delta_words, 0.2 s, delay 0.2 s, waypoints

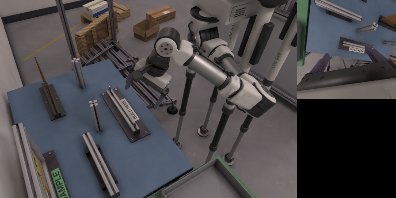R -15 561 550, -32 95 1, -82 -28 50, 110. Base. Camera 823, 1 72 69, 100 -1 0

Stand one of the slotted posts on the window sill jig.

R left 98 down 40 away 24 tipnear 4 ccw 10 tipright 9 B499500500
